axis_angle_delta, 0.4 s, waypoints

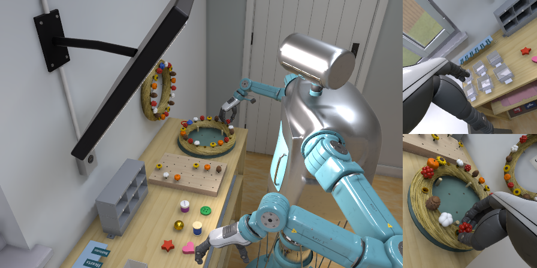R 310 -590 56, 2 -1 -100, 93 37 2, 17, tips 16 29 124, 25 62 125, 7 61 124. L 321 443 272, 0 0 -100, -100 0 0, 96, tips 15 12 123, 21 -106 124, 4 -106 125. Base. Camera 333 990 1026, 6 -83 -56, -100 -7 -1

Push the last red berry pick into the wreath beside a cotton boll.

right position: -0.5 0.0 -3.2; rotation: 0.46 0.89 0.00 0.9; gripper: 0.2; thumb: 0.4 3.2 -1.3; index: -0.4 -1.7 -0.7; middle: -0.1 -1.4 -0.6
left position: 0.1 -0.2 0.1; rotation: 0.93 0.32 -0.20 0.1
base: 0.0 0.0 0.0
